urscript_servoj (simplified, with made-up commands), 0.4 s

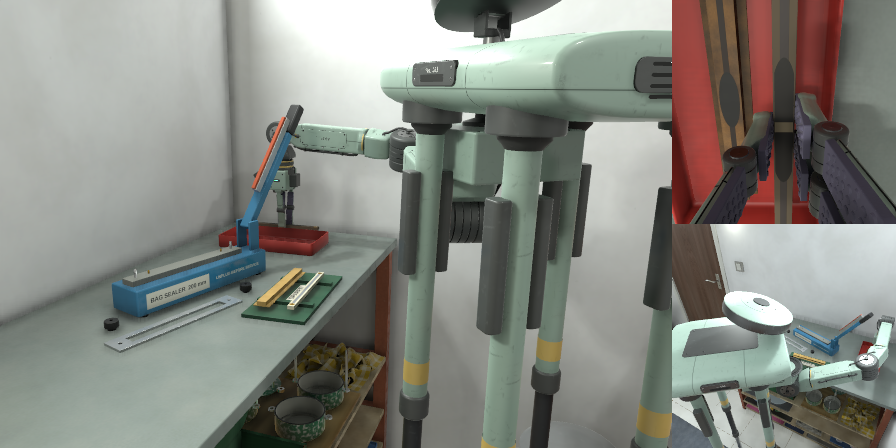R joints 14 104 -92 68 -76 94 -1, 812 215 66, -1 0 -100, 81 -58 -1, 13. Torso joints 599. Base. Camera -693 552 436, 92 -30 -24, -31 -95 1
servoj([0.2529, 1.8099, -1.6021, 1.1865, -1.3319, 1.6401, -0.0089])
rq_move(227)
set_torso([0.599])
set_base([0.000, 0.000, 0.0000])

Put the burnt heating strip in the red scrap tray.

servoj([0.2532, 1.8085, -1.6023, 1.1919, -1.3350, 1.6333, -0.0062])
rq_move(234)
set_base([0.000, 0.000, 0.0001])
